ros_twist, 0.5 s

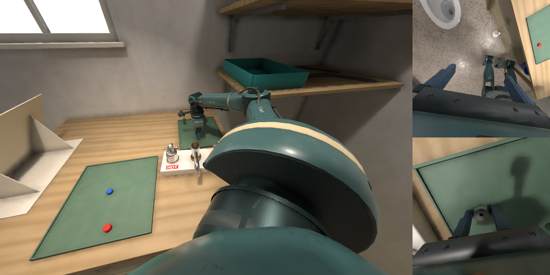R 422 -599 841, 0 0 -100, 66 -75 0, 44. L 307 281 1163, 0 0 -100, 0 -100 0, 110. Base. Head -61 38. Camera 72 -75 1310, 39 -69 -61, -87 -49 0

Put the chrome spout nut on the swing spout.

right_twist: {linear: {x: -0.006, y: 0.011, z: 0.030}, angular: {x: 0.00, y: 0.00, z: 0.02}}
right_gripper: {position: 0.000}
left_twist: {linear: {x: 0.000, y: 0.000, z: 0.000}, angular: {x: 0.00, y: 0.00, z: 0.00}}
left_gripper: {position: 0.110}
cmd_vel: {linear: {x: 0.000, y: 0.000}, angular: {z: 0.000}}
head: {pan: 0.00, tilt: 0.00}
